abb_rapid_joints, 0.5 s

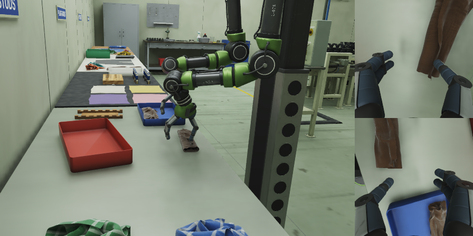R joints 2 -17 101 17 -110 -4, 331 -156 907, 25 32 -91, 97 -9 24, 85, tips 0 -52 145, 12 51 147, -12 50 147. L joints -25 -5 86 15 -108 25, 348 68 873, 15 -5 -99, -99 0 -15, 85, tips 0 51 146, 12 -51 146, -12 -50 147. Torso joints 830. Base. Camera 637 1257 1316, -22 -93 -29, -98 21 4
T_ROB_R: MoveAbsJ [2.5,-17.1,100.8,17.4,-110.0,-4.3], vmax, fine, tool0;
T_ROB_R: g_MoveTo 85.1;
T_ROB_R: Set_thumb [0.0,-52.0,145.0];
T_ROB_R: Set_index [11.5,50.6,146.6];
T_ROB_R: Set_middle [-11.5,49.7,147.0];
T_ROB_L: MoveAbsJ [-24.9,-5.4,86.3,15.4,-108.2,24.7], vmax, fine, tool0;
T_ROB_L: g_MoveTo 84.5;
T_ROB_L: Set_thumb [0.0,51.2,145.9];
T_ROB_L: Set_index [11.5,-50.7,146.4];
T_ROB_L: Set_middle [-11.5,-50.2,147.0];
Set_torso [830.3];
Set_base [0.0,0.0,0.0];

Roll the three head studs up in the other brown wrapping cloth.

T_ROB_R: Set_thumb [0.0,-51.8,145.1];
T_ROB_R: Set_index [11.5,50.9,146.5];
T_ROB_R: Set_middle [-11.5,50.1,147.0];
T_ROB_L: MoveAbsJ [-29.3,-7.8,86.9,16.3,-108.9,28.3], vmax, fine, tool0;
T_ROB_L: g_MoveTo 84.8;
T_ROB_L: Set_thumb [0.0,51.5,145.9];
T_ROB_L: Set_index [11.5,-50.6,147.1];
T_ROB_L: Set_middle [-11.5,-50.6,146.9];
Set_base [0.1,0.0,0.0];
